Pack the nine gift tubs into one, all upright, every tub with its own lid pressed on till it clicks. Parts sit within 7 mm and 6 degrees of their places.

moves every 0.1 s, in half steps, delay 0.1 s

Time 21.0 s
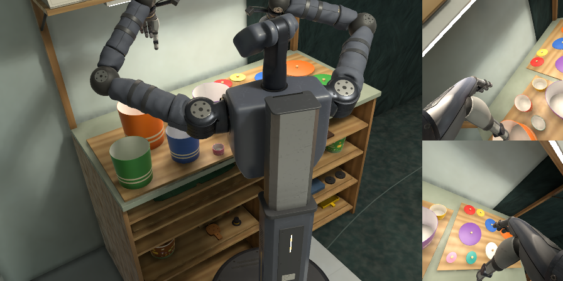C536 R540680652500600500482500598096t515488623i521606624m504606625r487607622l472604602e622656622 L435665638500600500518500402096t515512623i521394624m504394625r487393622l472396602e403664559

hold
Rm500498500
Ri498500500m500481499r500489501l500498501
Ri496500500m500456485r500458494l502476507
Ri495500500m502445462r502437467l506446496
Rm502459456r503450447l507439468
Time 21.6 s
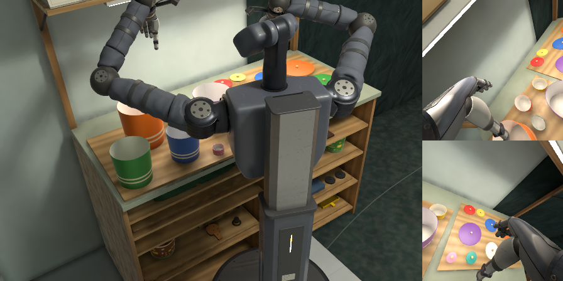C536 R540680652500600500482500598080t515488623i517606624m504561609r488562613l474577609e622656622 L435665638500600500518500402096t515512623i521394624m504394625r487393622l472396602e403664559

Ri498500500m502483469r502477457l505462455
Rl501489465
Rm500499494l500500486
Rt500501500i500499500m500500496r500501495l500501494
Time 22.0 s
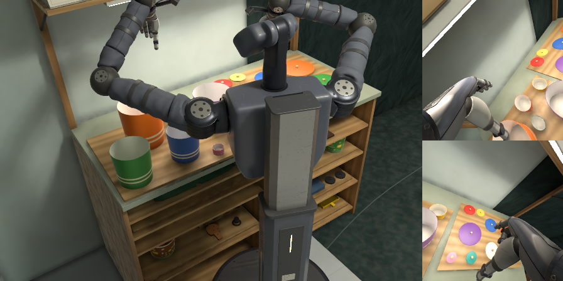C536 R540680652500600500482500598072t515488623i515605624m506544578r490539571l478538563e622656622 L435665638500600500518500402096t515512623i521394624m504394625r487393622l472396602e403664559

R496510498500498500500t500509501i500491501m500500497
R491526494500496500500t500513501i500489501
R490550492500492500500t500515501i500485501
R490574492500492500500t500513500i500486500
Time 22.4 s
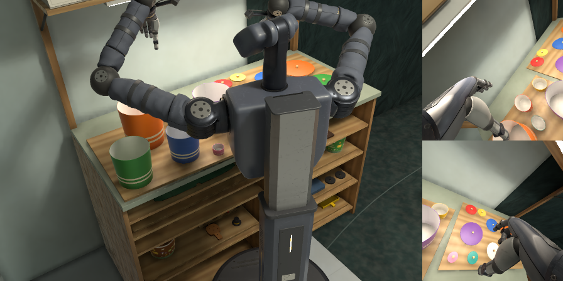C536 R538686651500600500479500598053t515501624i516593625m506544575r490540566l478539560e622659623 L434665638500600500518500402096t515512623i521394624m504394625r487393622l472396602e403664559

R493588493500492500500t500513500i500487500
R494594494500492500500t500514500i500488500
R494596494500492500500t500513500i500488500
R494596494500494500500t500510500i500495500
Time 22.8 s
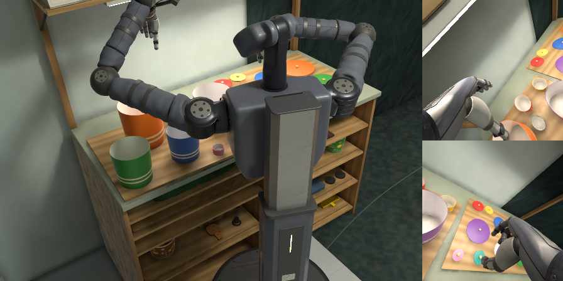C536 R537706650500600500473500596028t515517624i516576625m506544575r490540566l478539560e624669625 L435665638500600500518500402096t515512623i521394624m504394625r487393622l472396602e403664559

R495596496500494500500t500502500i500495500
R495596496500494500500t500502500
R492596495501494502500t500502499i500495499m500500499l501500499
R491596494501494502500t501513497i501486497m500500497r500500497l501500497
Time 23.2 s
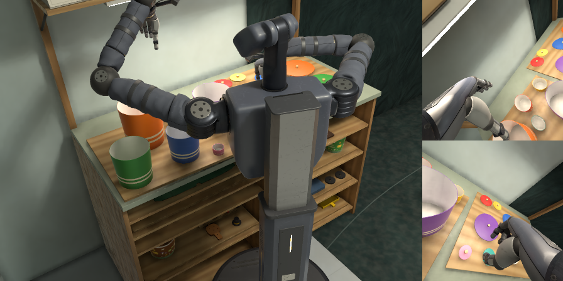C536 R536728649500600500469500595021t515521624i516571625m506544574r490540566l479539560e625680627 L435665638500600500518500402096t515512623i521394624m504394625r487393622l472396602e403664559

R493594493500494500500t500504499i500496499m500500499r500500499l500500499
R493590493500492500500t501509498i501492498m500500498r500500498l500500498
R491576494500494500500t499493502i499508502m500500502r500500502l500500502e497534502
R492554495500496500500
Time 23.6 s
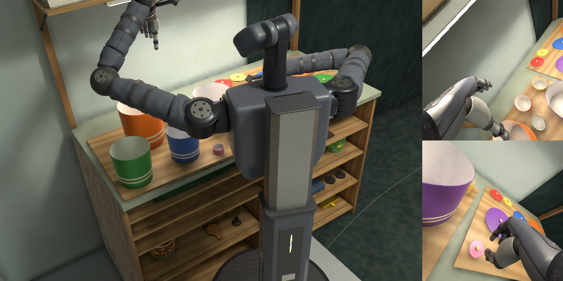C536 R534747647500600500464500593009t516529623i516564624m506544572r490540564l479539558e624690627 L435665638500600500518500402096t515512623i521394624m504394625r487393622l472396602e403664559

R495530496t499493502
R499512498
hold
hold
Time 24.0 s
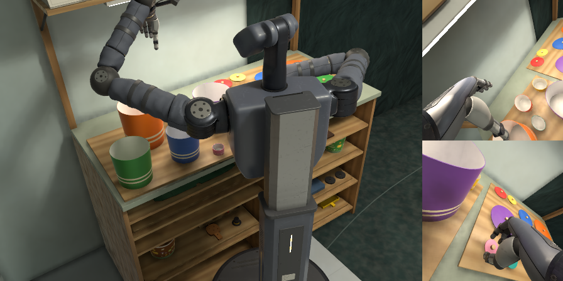C536 R533751647500600500463500593020t515522625i516571626m506544574r490540566l479539560e623692627 L435665638500600500518500402096t515512623i521394624m504394625r487393622l472396602e403664559

R503498501
R511494510
R517492520501498502500
R523498526
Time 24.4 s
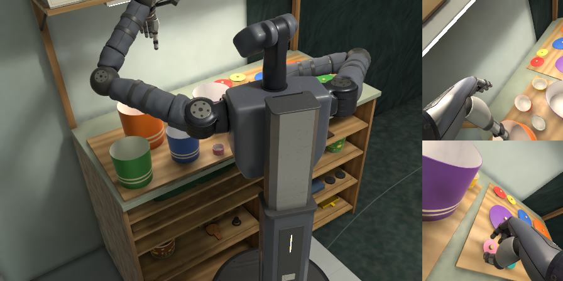C536 R535750649500600500463500593020t515522625i516571626m506544574r490540566l479539560e625692626 L434665638500600500518500402096t515512623i521394624m504394625r487393622l472396602e403664559

R524504523
R514506515
hold
R500500500
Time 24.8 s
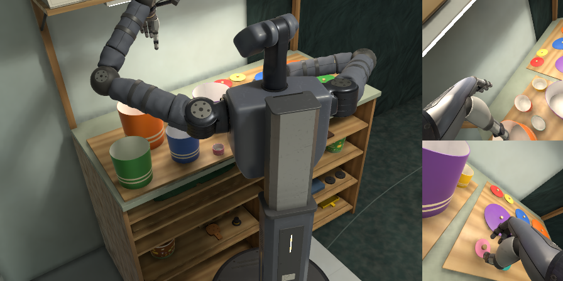C536 R538751653500600500462500593020t515522625i516571626m506544574r490540566l479539560e628692625 L435665638500600500518500402096t515512623i521394624m504394625r487393622l472396602e403664559

hold
R502502499t500506500i499496500
R500514500t500507500i499495500
R499528498498500501500i500494500
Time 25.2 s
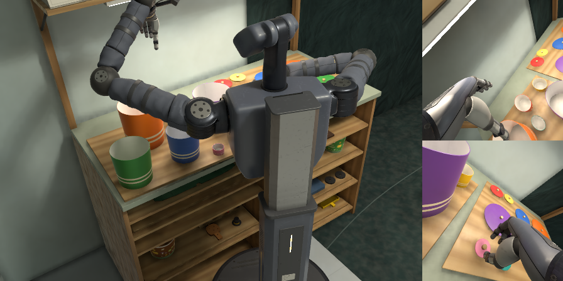C536 R538752653500600500462500593014t515526625i515568626m506544574r490540566l479539560e628692625 L435665638500600500518500402096t515512623i521394624m504394625r487393622l472396602e403664559

R499530498t500506500i500494500
R500522500t500505500i500494500
R500510500t500505500i500494500
Rt500505500i501494500
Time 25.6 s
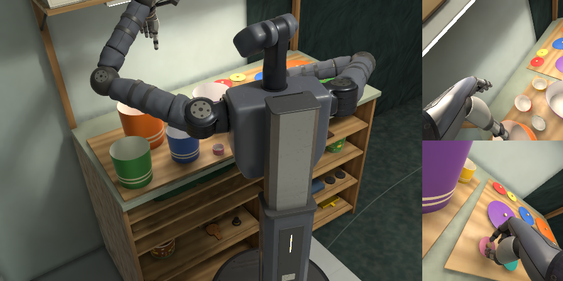C536 R538757652499600500462500593005t515533625i515561626m506544574r490540566l479539560e628695624 L435665638500600500518500402096t515512623i521394624m504394625r487393622l472396602e403664559

Rt500505500i501494500
Rt500503499i500496499
Rt501506497i501493497m500500498r500500498l500500498
R500502500m500500497r500500497l501500497
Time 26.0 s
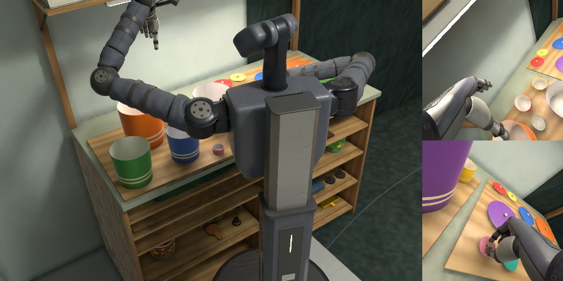C536 R538757652499600500462500593002t515534625i516559626m506544574r490540566l478539560e628695624 L435665638500600500518500402096t515512623i521394624m504394625r487393622l472396602e403664559

Rt501509498i501492498m500500497
Rm500500497r500500497l501500497
R499496498
R495488491500498500500m500500497r500500497l500500498
